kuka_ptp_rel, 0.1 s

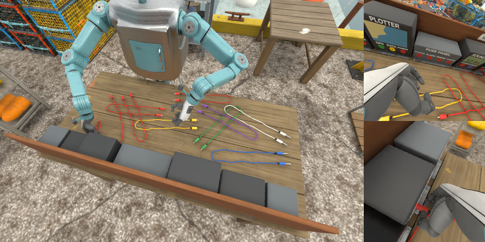R joints 69 25 -75 70 51 -76 149, 618 -167 857, 36 52 -78, -3 -83 -56, 3, tips 16 35 106, 18 60 108, 6 46 62. L joints 22 61 -18 119 74 -66 80, 442 235 976, -10 -79 -61, -81 -29 51, 15, tips 17 -26 107, 18 -68 108, 6 -44 74. Torso joints 328. Base. Camera 863 424 1672, -49 -16 -86, -26 96 -3

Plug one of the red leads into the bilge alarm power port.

R: PTP_REL {A1 0.01, A2 0.08, A3 0.00, A4 0.23, A5 -0.01, A6 -0.10, A7 0.11}
R: GRIP(5.2)
R: SET_thumb({thumb_x 0.1, thumb_y -1.1, thumb_z 0.1})
R: SET_index({index_x -0.3, index_y 1.8, index_z 0.0})
L: PTP_REL {A1 2.55, A2 -3.30, A3 -3.53, A4 0.81, A5 -2.88, A6 -1.64, A7 -1.39}
L: GRIP(14.8)
